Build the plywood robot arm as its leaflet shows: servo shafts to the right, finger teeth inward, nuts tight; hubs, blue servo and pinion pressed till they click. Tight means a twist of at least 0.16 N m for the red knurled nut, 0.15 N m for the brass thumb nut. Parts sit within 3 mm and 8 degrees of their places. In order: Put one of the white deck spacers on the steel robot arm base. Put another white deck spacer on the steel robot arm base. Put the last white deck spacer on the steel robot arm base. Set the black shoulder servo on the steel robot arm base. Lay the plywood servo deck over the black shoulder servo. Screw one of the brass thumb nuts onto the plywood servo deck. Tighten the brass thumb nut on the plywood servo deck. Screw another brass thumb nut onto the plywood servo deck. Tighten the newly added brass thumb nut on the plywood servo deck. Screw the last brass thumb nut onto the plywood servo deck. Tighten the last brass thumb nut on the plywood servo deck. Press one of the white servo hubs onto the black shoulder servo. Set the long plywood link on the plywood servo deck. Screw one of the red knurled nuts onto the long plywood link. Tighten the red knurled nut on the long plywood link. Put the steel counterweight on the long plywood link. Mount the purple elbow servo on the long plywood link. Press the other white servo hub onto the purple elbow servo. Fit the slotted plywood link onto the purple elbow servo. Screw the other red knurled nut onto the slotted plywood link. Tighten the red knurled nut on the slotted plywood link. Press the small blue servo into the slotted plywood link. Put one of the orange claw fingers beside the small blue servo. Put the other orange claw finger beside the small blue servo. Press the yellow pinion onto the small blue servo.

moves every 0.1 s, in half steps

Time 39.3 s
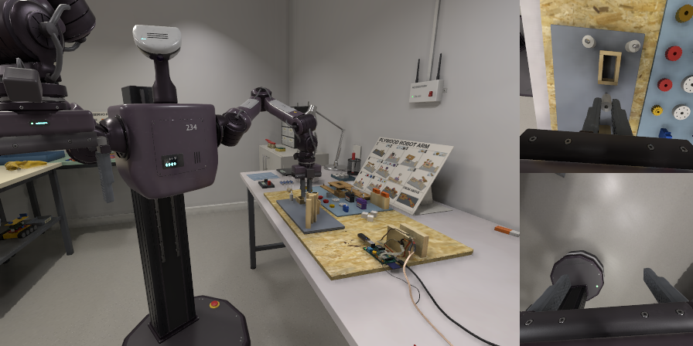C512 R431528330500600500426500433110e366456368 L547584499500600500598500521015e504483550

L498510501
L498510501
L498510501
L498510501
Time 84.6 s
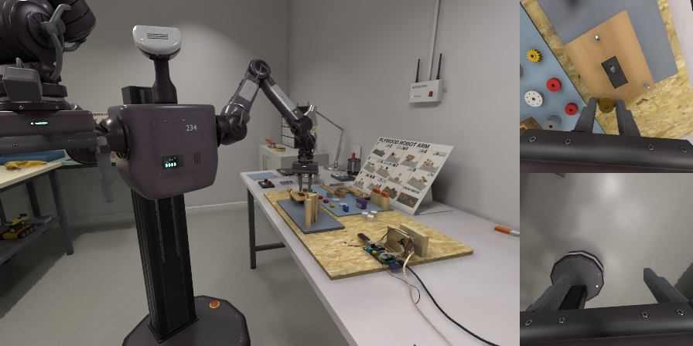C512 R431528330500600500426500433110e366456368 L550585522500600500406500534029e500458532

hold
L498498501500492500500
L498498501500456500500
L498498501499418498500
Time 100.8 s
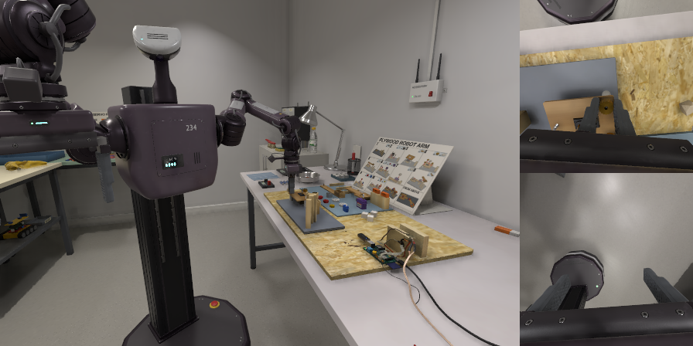C512 R431528330500600500426500433110e366456368 L534585518500600500508500600021e480484557

L497498499500608500500e504488494
L497498499500608500500
L497498499500608500500
L497500499500606500500
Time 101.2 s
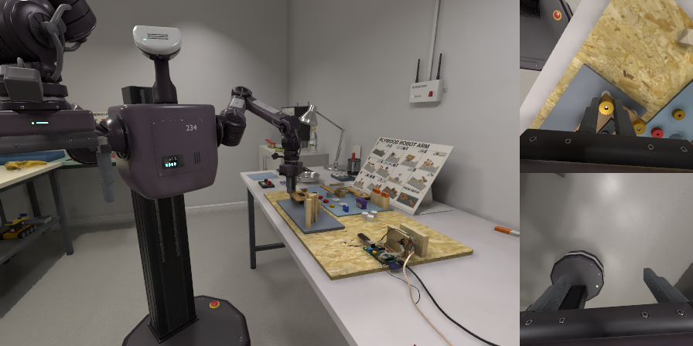C512 R431528330500600500426500433110e366456368 L534585518500600500578500562021e480480556

L497500499500608500500
L497500499500608500500e504488494
L497500499500606500500
L497500499500608500500
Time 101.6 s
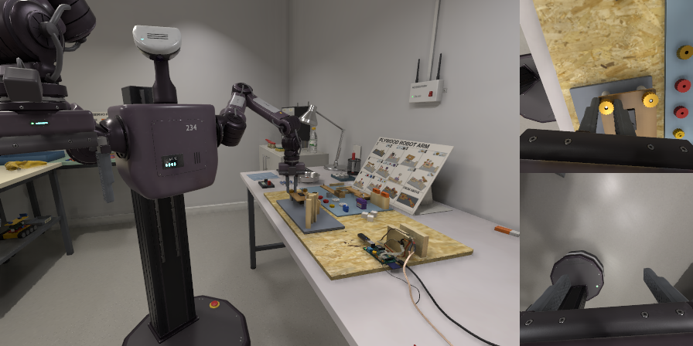C512 R431528330500600500426500433110e366456368 L534585518500600500599500486021e481477554

L496500499500608500500
L495500498500608500500
L495500498500608500500e505486490
L495500498500608500500
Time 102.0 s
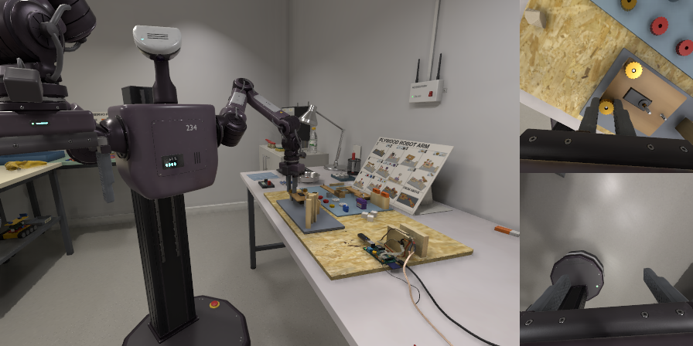C512 R431528330500600500426500433110e366456368 L535585518500600500557500418021e482473551

L496500499500608500500
L496500499500606500500
L496500499501606502500e509486490
L494500500501608502500
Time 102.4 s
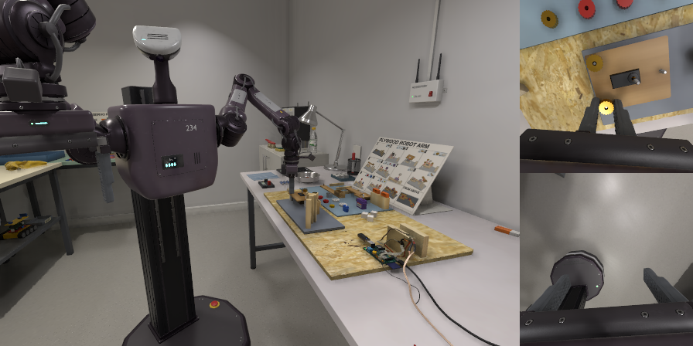C512 R431528330500600500426500433110e366456368 L535585518500600500479500402021e484469548

L494500500500608500500
L494500500500608500500e503496497
L496500499500608500500e502508506
L496500501501606502500
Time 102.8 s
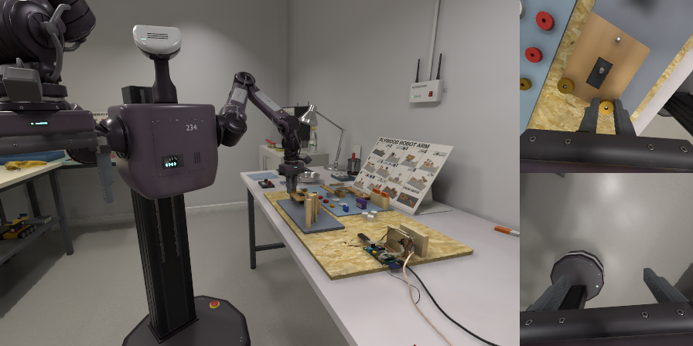C512 R431528330500600500426500433110e366456368 L535585518500600500414500449021e484467547

L496500501500606500500e506494494
L496500501500608500500e498508505
L496500501500600500510
L496500501500562500507
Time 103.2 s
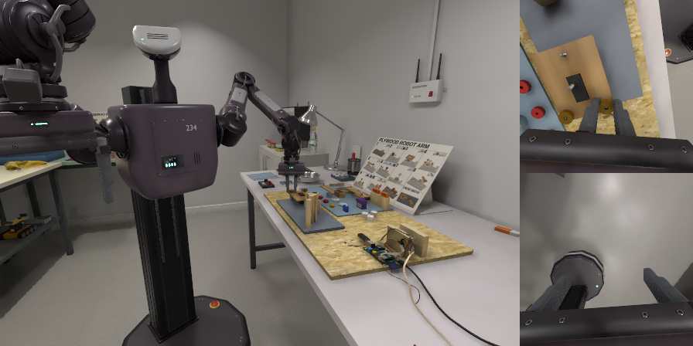C512 R431528330500600500426500433110e366456368 L534585518500600499403500525021e484467547

hold
L498500501502502499500
L498500501502492499500
L498498501500454500500e498514511
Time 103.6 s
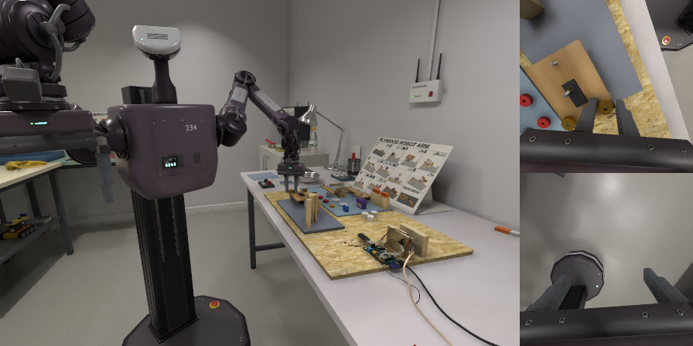C512 R431528330500600500426500433110e366456368 L534585518500600500405500532028e485466546

L498498501498414501500
L499498503500396500500
L499500503500392500500
L500498500499394498500e495522515
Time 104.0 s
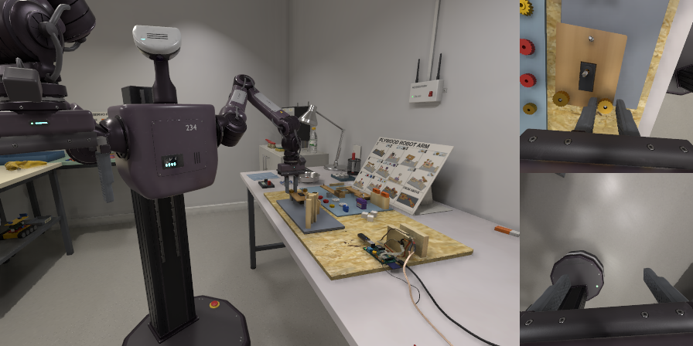C512 R431528330500600500426500433110e366456368 L534585518500600500408500461028e483470549

L500498500499394498500
L498498501500392500500
L498498501500392500500e498520511
L498500501500394500500
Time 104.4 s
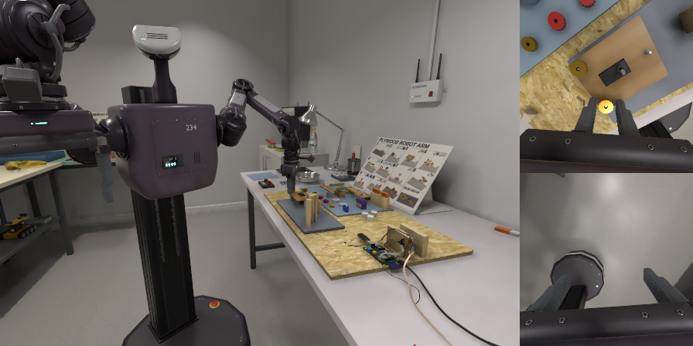C512 R431528330500600500426500433110e366456368 L534585518500600500465500406028e482474552

L498500501500394500500
L498498501500392500500e498520511
L498498501500392500500
L498498501500392500500
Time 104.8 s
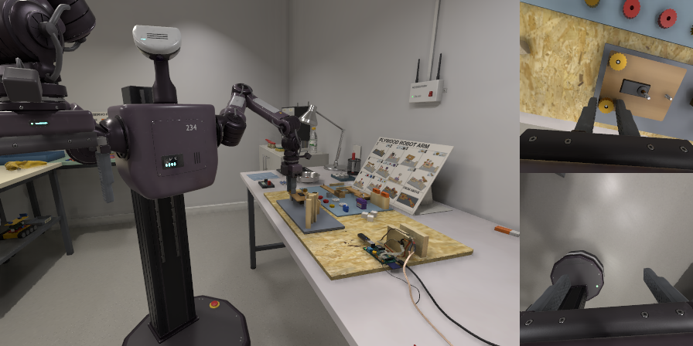C512 R431528330500600500426500433110e366456368 L534585518500600500545500411028e481478555

L498498501500392500500e499520509
L499500503500394500500
L500500500500394500500
L498498501500392500500
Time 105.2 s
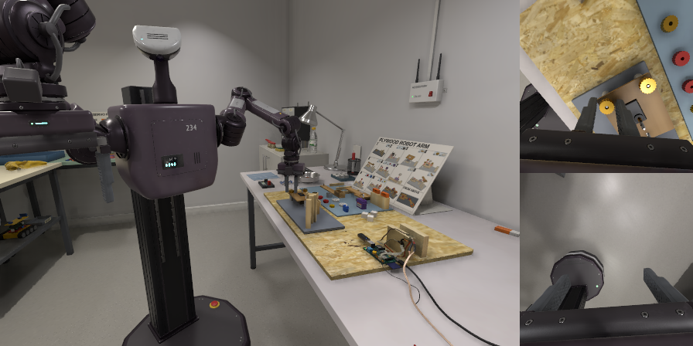C512 R431528330500600500426500433110e366456368 L534585518500600500596500471028e480482556

L498498501500392500500e497520510
L498498501500394500500
L500498500500394500500
L498498501500392500500e500518506
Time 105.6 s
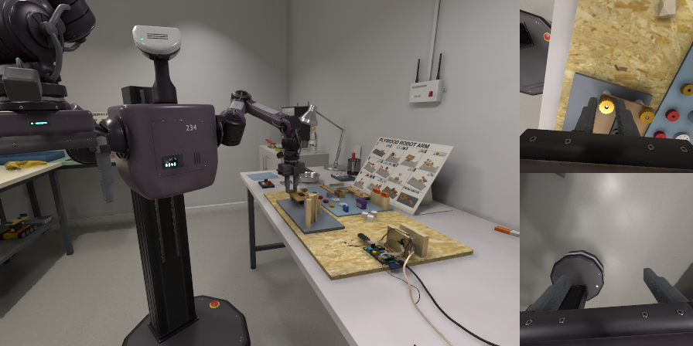C512 R431528330500600500426500433110e366456368 L534585518500600500586500550028e480486558

L498500501500392500500
L498500501500392500500
L498498501500392500500
L498498501499394498500e499496498
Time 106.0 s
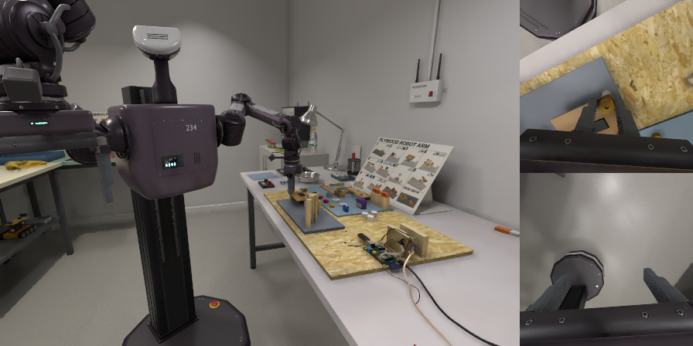C512 R431528330500600500426500433110e366456368 L534585518500600500521500598028e479489559

L498498501499402498500
L498498501500438500500
L498500501500478500500
hold
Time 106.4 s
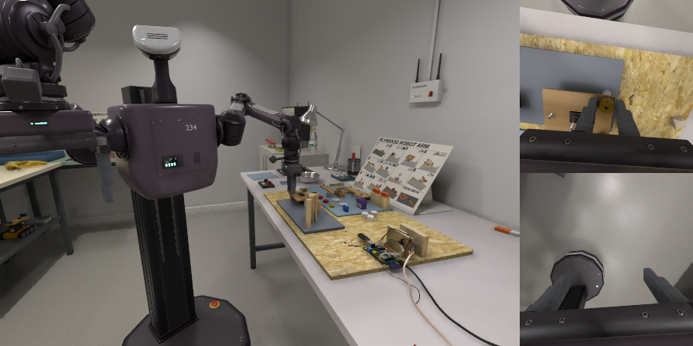C512 R431528330500600500426500433110e366456368 L534585518500600500474500597028e479488559

L498498501500500500472
hold
hold
hold
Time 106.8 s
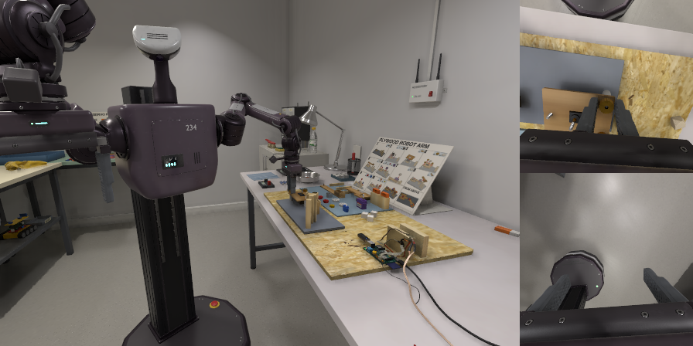C512 R431528330500600500426500433110e366456368 L534584518500600500474500597022e479488559

hold
hold
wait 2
L498500501500546500500
L498500501500592500500
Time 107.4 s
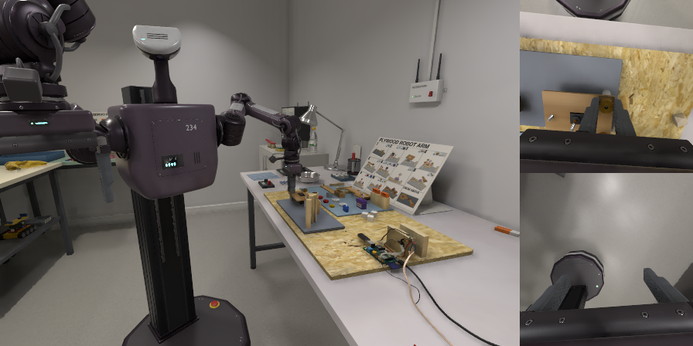C512 R431528330500600500426500433110e366456368 L534584518500600500488500599021e479487559

L498500501500606500500
L498500501500606500500
L498500501500608500500e505486492
L498500501500608500500
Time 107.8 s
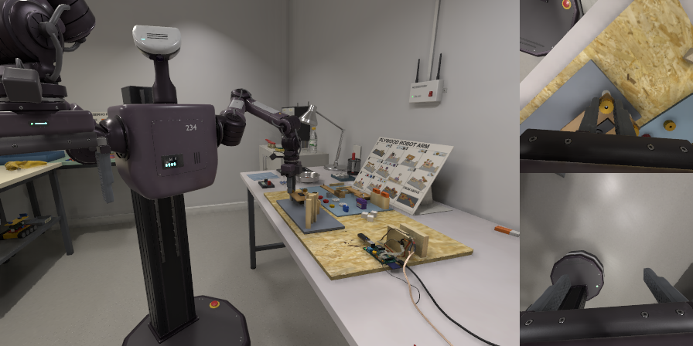C512 R431528330500600500426500433110e366456368 L534585518500600500564500577021e480483557

L498500501500608500500
L498500501500606500500e509486490
L498500501500606500500
L498500501500608500500
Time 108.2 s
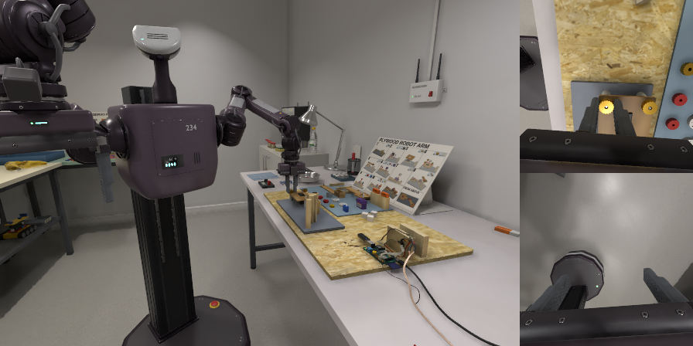C512 R431528330500600500426500433110e366456368 L534585518500600500600500507021e480479555

L498500501502608499500e507486491
L497500499502608499500
L497500499500608500500
L497500499500608500500
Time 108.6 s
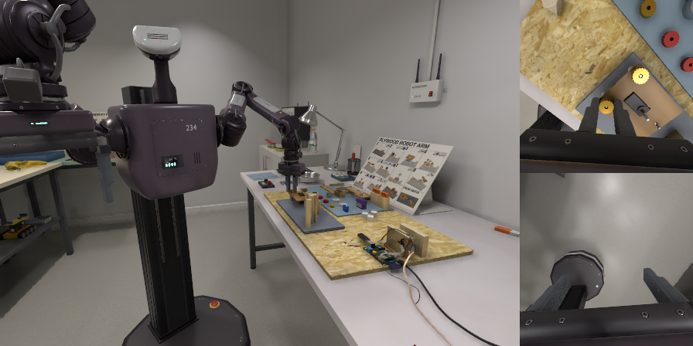C512 R431528330500600500426500433110e366456368 L535585518500600500572500431021e482475553

L498500501500606500500e505486492
L498500501500606500500
L498500501500608500500
L498500501501608502500
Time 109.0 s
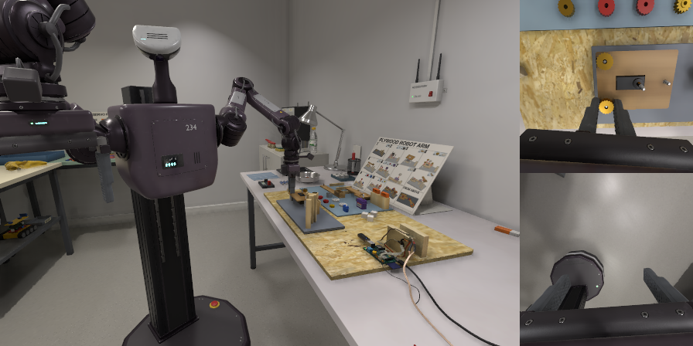C512 R431528330500600500426500433110e366456368 L535585518500600500499500400021e483471550

L498500501500606500500e509486488
L498500501500608500500
L498500501500608500500
L498500501500606500500e503490490
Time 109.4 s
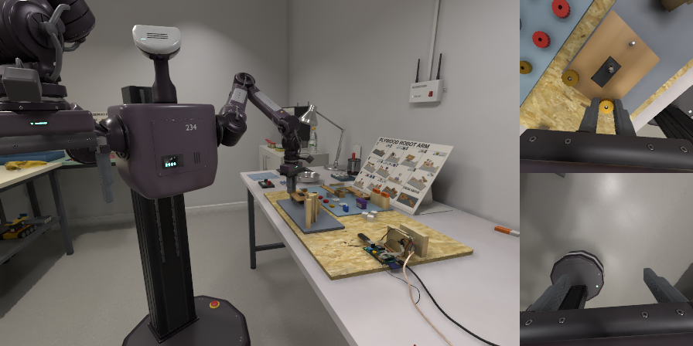C512 R431528330500600500426500433110e366456368 L535585518500600500426500432021e484467547

L498500501500606500500e498508505
L498500501500608500500
L498500501500608500500e506490494
L498500501500600500510
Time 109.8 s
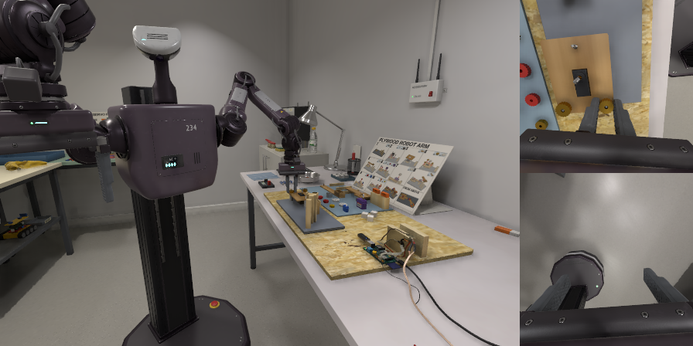C512 R431528330500600500426500433110e366456368 L534585518500600500400500507021e484467547

L498500501500562500507
hold
hold
hold
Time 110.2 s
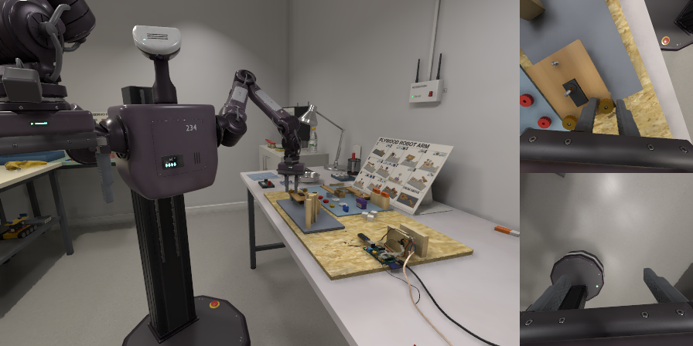C512 R431528330500600500426500433110e366456368 L534585518500600500406500534028e485465546

hold
L498498501500494500500
L498498501500456500500
L498498501499414498500
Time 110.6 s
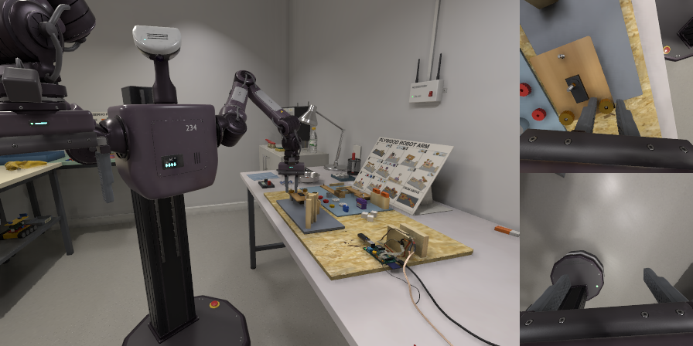C512 R431528330500600500426500433110e366456368 L534585518500600500401500511028e485466546

L499500503499396498500e492522518
L499500503500392500500
L498498501500392500500
L498498501500392500500
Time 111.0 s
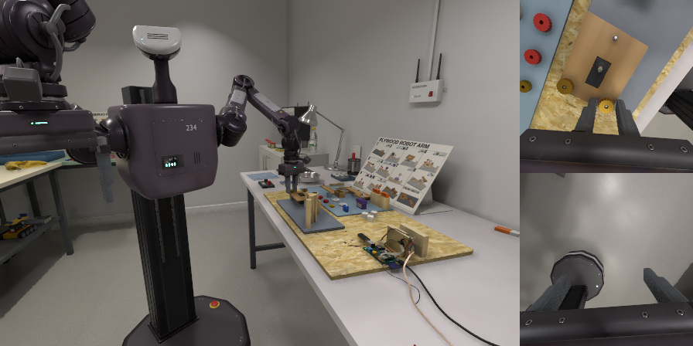C512 R431528330500600500426500433110e366456368 L534585518500600500424500435028e483470549

L498500501500394500500e499522515
L498500501500394500500
L498498501500392500500
L498498501500392500500e498520511
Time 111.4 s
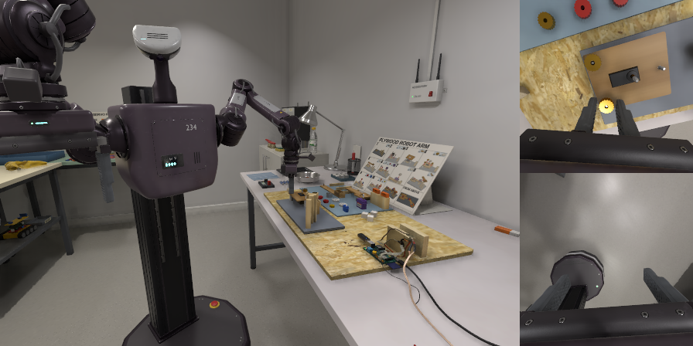C512 R431528330500600500426500433110e366456368 L534585518500600500496500400028e482474552

L498500501500394500500
L498500501500394500500
L498498501500392500500e497520510
L500498500500392500500
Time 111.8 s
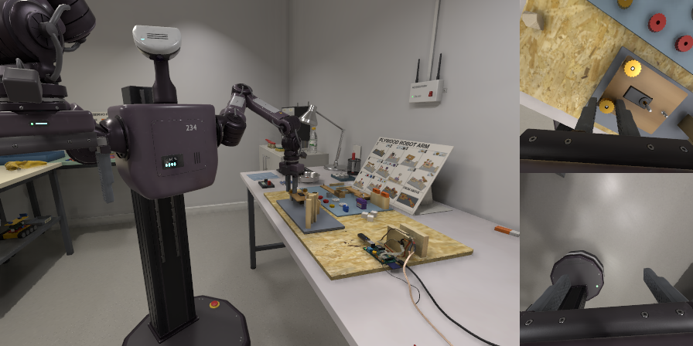C512 R431528330500600500426500433110e366456368 L534585518500600500570500428028e481478555

L498498501500394500500
L498500501500394500500
L498500501500392500500e500522511
L498498501500392500500
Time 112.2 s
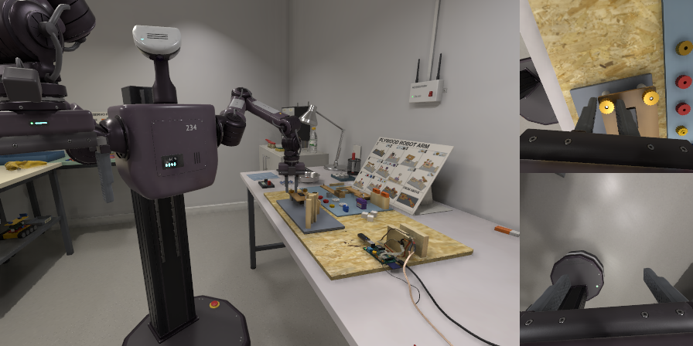C512 R431528330500600500426500433110e366456368 L534585518500600500600500502028e480482556

L498498501500392500500
L498500501500394500500
L500500500500394500500e499520509
L498498501500392500500
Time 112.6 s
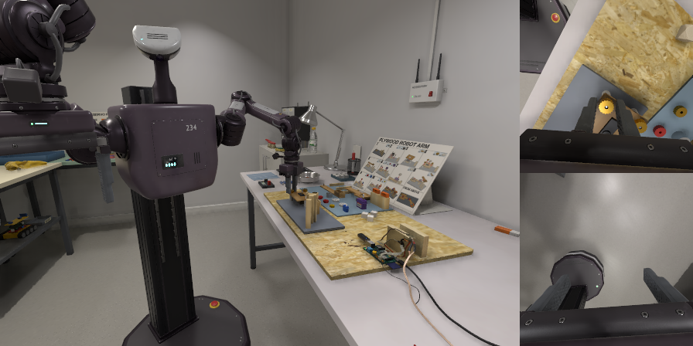C512 R431528330500600500426500433110e366456368 L534585518500600500567500574028e480486558

L498498501500392500500
L498500501500394500500
L498500501500394500500e497520510
L498498501500400500500
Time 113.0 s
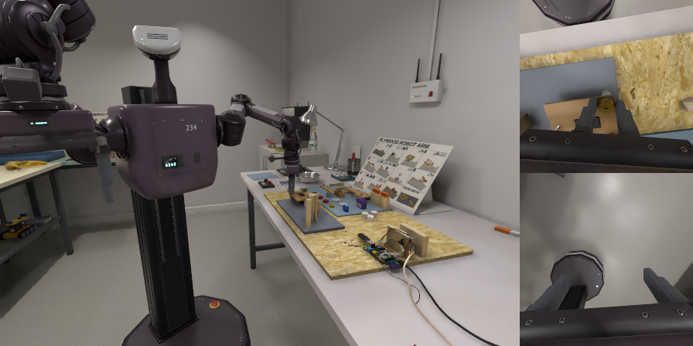C512 R431528330500600500426500433110e366456368 L534585518500600500492500600028e479489559

L498498501500438500500
L498498501500478500500
hold
L498500501499500498472
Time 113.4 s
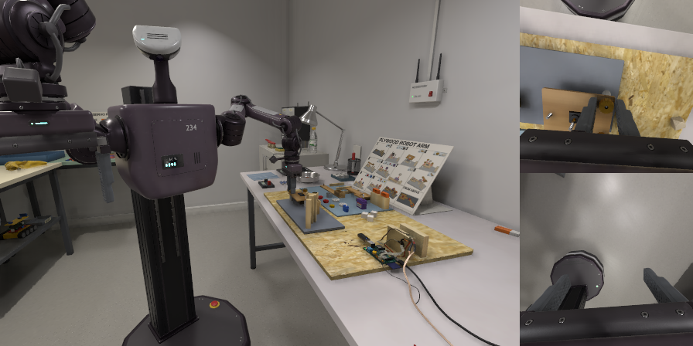C512 R431528330500600500426500433110e366456368 L534585518500600500474500597028e479490560

hold
hold
hold
hold
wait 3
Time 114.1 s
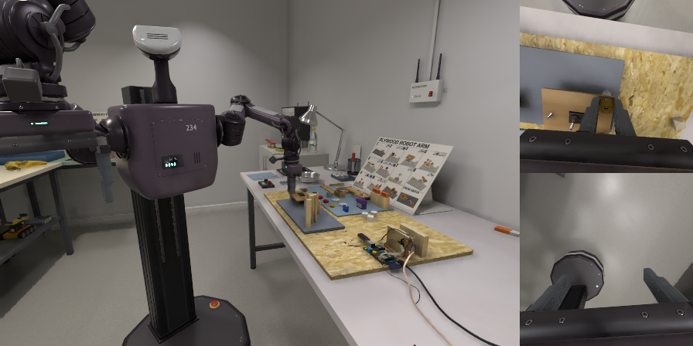C512 R431528330500600500426500433110e366456368 L534585518500600500474500597021e479491560

L498498501500546500500
L498498501500592500500
L498498501500606500500e506488494
L498498501502608499500
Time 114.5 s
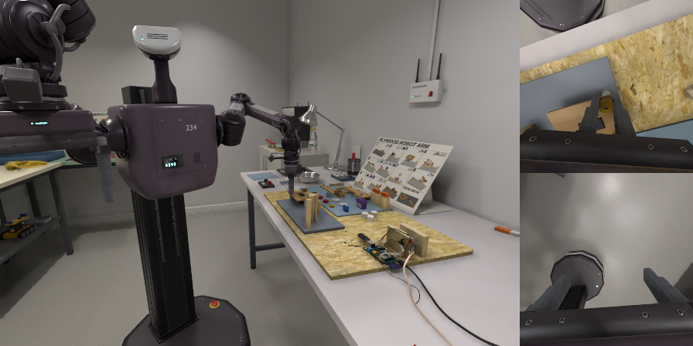C512 R431528330500600500426500433110e366456368 L534585518500600500528500596021e479488559

L498498501502606499500
L498498501500606500500e504486494
L498498501500608500500
L498498501502608499500
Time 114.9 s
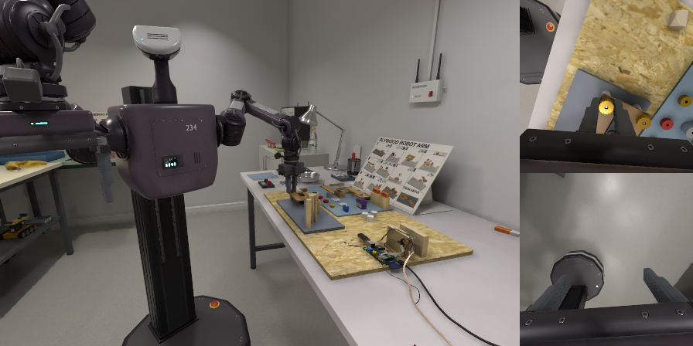C512 R431528330500600500426500433110e366456368 L534585518500600500589500545021e480484558

L498498501502608499500e506486494
L497498499500608500500
L497498499500608500500
L497498499500608500500
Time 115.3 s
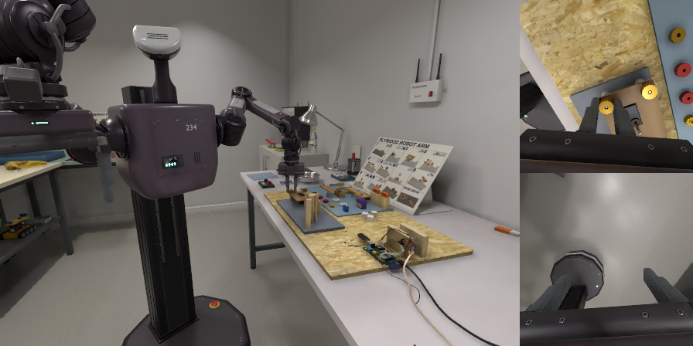C512 R431528330500600500426500433110e366456368 L534585518500600500594500466021e481481556

L497498499500608500500e504488492
L497498499500606500500
L497498499500606500500
L498498501500608500500
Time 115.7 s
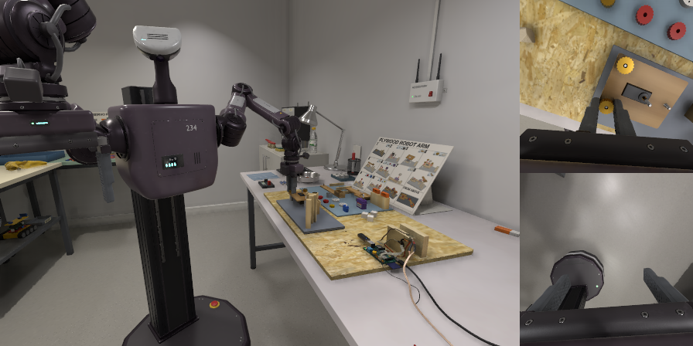C512 R431528330500600500426500433110e366456368 L535585518500600500540500408021e481477554

L496498501500608500500e505484490
L496498501500608500500
L496498501502608499500
L496498501502608499500e507484489
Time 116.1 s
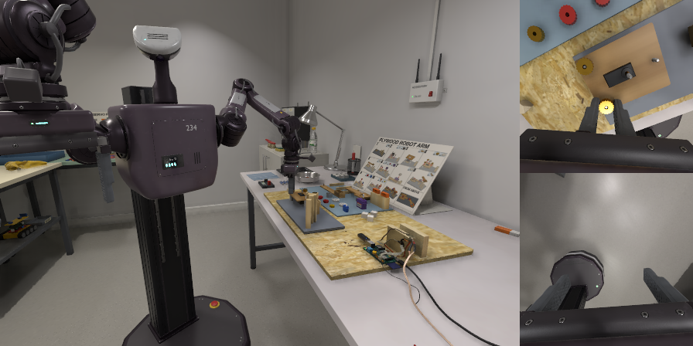C512 R431528330500600500426500433110e366456368 L535585518500600500459500409021e482473551

L498498501500606500500
L498498501500606500500
L498498501500608500500
L498498501500608500500e506486487
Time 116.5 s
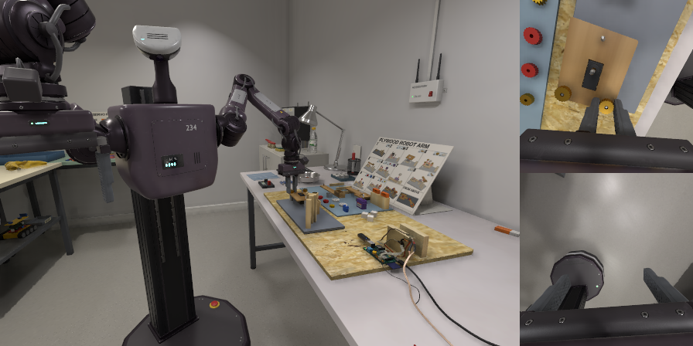C512 R431528330500600500426500433110e366456368 L534585518500600500406500467021e484469548

L498498501500606500500
L498498501502600499510
L498498501502562499508
L498498501500522500500
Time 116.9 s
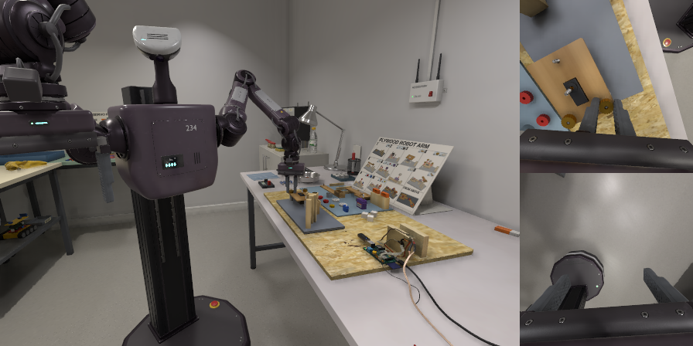C512 R431528330500600500426500433110e366456368 L534585518500600500406500533021e485465546

hold
hold
hold
L499500503500492500500
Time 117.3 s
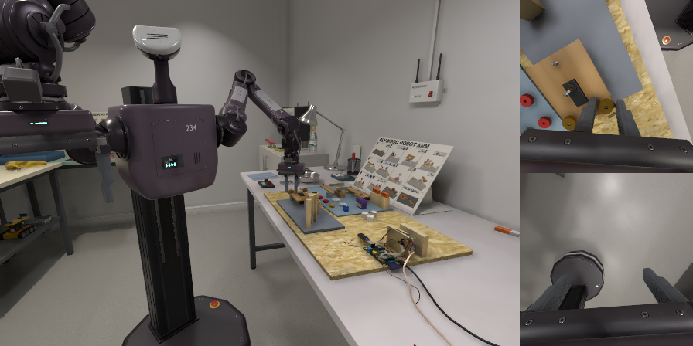C512 R431528330500600500426500433110e366456368 L534585518500600500406500534029e485465545

L498500501500456500500
L498498501500418500500e497518516
L498498501500402500500
L498500501500398500500
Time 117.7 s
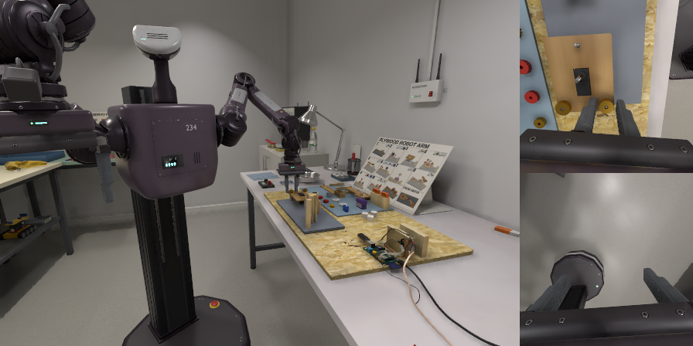C512 R431528330500600500426500433110e366456368 L534585518500600500401500484029e484468548

L498500501500398500500
L498498501500398500500e495520515
L498498501499398498500
L498500501499398498500
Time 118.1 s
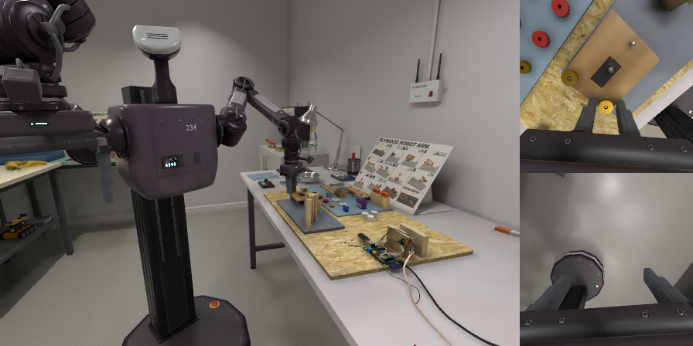C512 R431528330500600500426500433110e366456368 L534585518500600500441500419029e483472551

L498500501500398500500
L498498501500398500500e498520511
L498498501500398500500
L498500501500398500500
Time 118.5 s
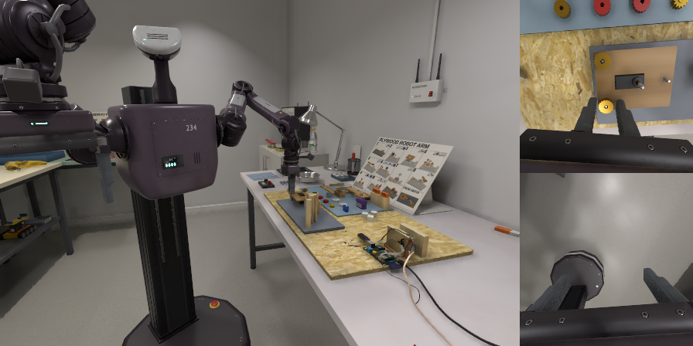C512 R431528330500600500426500433110e366456368 L534585518500600500515500401029e482476553

L498500501500398500500e500520511
L498498501500398500500
L498498501500398500500
L498498501500398500500
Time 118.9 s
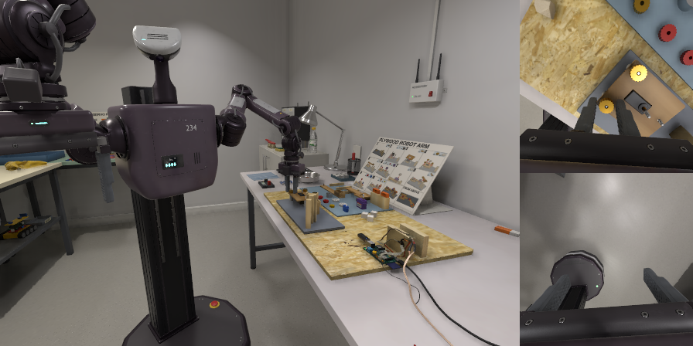C512 R431528330500600500426500433110e366456368 L534585518500600500580500440029e481479555

L498500501500398500500e498520511
L500500500499398498500
L498498501500398500500
L498498501500398500500
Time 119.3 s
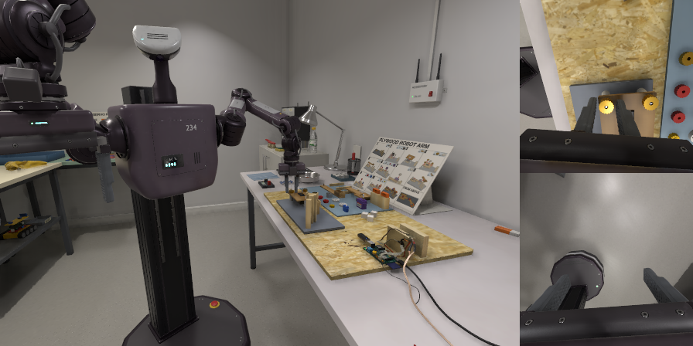C512 R431528330500600500426500433110e366456368 L534585518500600500599500514029e480483557

L498500501500398500500e499520509
L498500501500400500500
L498498501500398500500
L498498501500404500500
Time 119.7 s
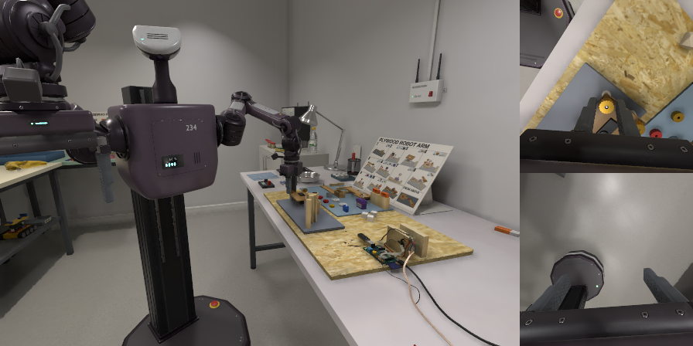C512 R431528330500600500426500433110e366456368 L534585518500600500561500579029e480487558

L498498501500442500500
L498500501500480500500
hold
L499498503499500498471
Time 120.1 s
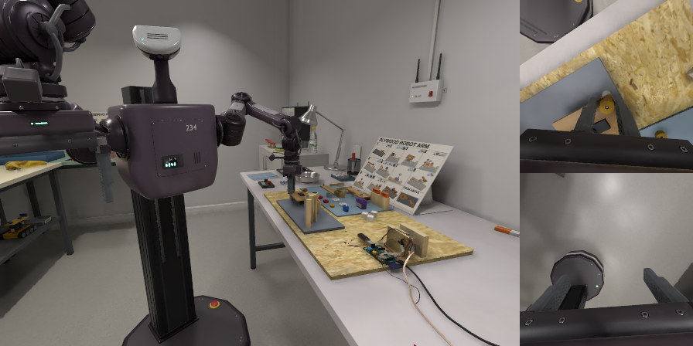C512 R431528330500600500426500433110e366456368 L534585518500600500538500593029e480487559

hold
L498498501
hold
hold
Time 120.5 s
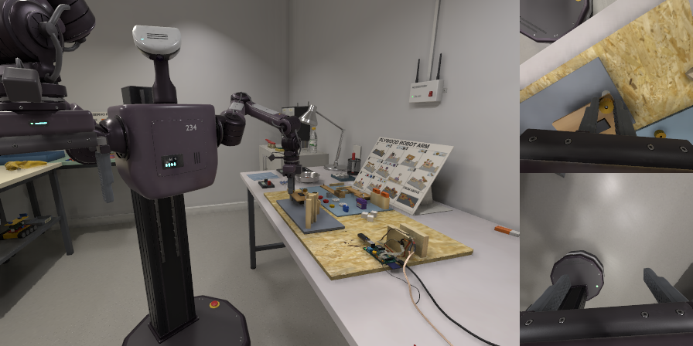C512 R431528330500600500426500433110e366456368 L534585518500600500538500593021e479487559

hold
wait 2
L498500501500544500500e504500499
L498500501500588500500
L498500501500602500500
